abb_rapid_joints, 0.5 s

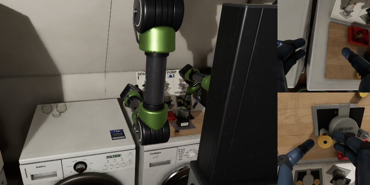R joints -12 29 58 -36 -89 -86, 633 -158 136, -1 7 -100, -17 98 7, 35, tips 0 -27 146, 12 26 147, -12 26 146. L joints 6 -9 102 57 -61 65, 563 175 183, 67 -6 -74, 13 -97 19, 67, tips 0 43 145, 12 -41 146, -12 -42 147. Torso joints 837. Base. Camera -576 375 772, 91 -15 -40, -15 -99 3
T_ROB_R: MoveAbsJ [-12.2,28.9,58.4,-36.0,-89.4,-86.4], vmax, fine, tool0;
T_ROB_R: g_MoveTo 35.3;
T_ROB_R: Set_thumb [0.0,-26.5,145.7];
T_ROB_R: Set_index [11.5,26.1,146.9];
T_ROB_R: Set_middle [-11.5,25.7,146.4];
T_ROB_L: MoveAbsJ [6.3,-8.7,102.4,56.9,-60.9,65.2], vmax, fine, tool0;
T_ROB_L: g_MoveTo 67.3;
T_ROB_L: Set_thumb [0.0,42.7,145.5];
T_ROB_L: Set_index [11.5,-41.4,146.5];
T_ROB_L: Set_middle [-11.5,-41.9,146.5];
Set_torso [836.9];
Set_base [0.0,0.0,0.0];

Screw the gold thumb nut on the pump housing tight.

T_ROB_R: MoveAbsJ [-9.5,19.2,73.2,-19.3,-59.9,-146.3], vmax, fine, tool0;
T_ROB_R: g_MoveTo 35.7;
T_ROB_R: Set_thumb [0.0,-26.8,145.7];
T_ROB_R: Set_index [11.5,26.2,146.8];
T_ROB_R: Set_middle [-11.5,25.9,146.5];
T_ROB_L: MoveAbsJ [6.2,-8.6,102.3,56.9,-60.9,65.2], vmax, fine, tool0;
T_ROB_L: g_MoveTo 67.7;
T_ROB_L: Set_index [11.5,-42.5,146.5];
T_ROB_L: Set_middle [-11.5,-43.0,146.6];
Set_base [0.0,-0.1,0.0];
